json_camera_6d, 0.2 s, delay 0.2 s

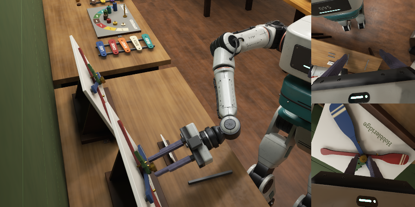R -1 193 1082, -89 46 1, 41 82 -40, 39. L 498 -58 973, 2 79 61, 68 44 -59, 128. Base. Camera 997, -3 -79 -61
{"right": {"position": [-0.001, 0.193, 1.082], "rotation": [0.193, 0.353, 0.916, 0.414, 0.817, -0.402], "gripper": 0.039}, "left": {"position": [0.498, -0.058, 0.973], "rotation": [0.736, -0.430, 0.523, 0.676, 0.439, -0.592], "gripper": 0.128}, "base": [0.000, 0.000, 0.000]}

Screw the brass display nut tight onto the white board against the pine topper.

{"right": {"position": [0.000, 0.193, 1.081], "rotation": [-0.203, -0.414, 0.887, 0.407, 0.788, 0.461], "gripper": 0.039}, "left": {"position": [0.498, -0.058, 0.973], "rotation": [0.736, -0.430, 0.523, 0.676, 0.439, -0.592], "gripper": 0.128}, "base": [0.000, 0.000, 0.000]}
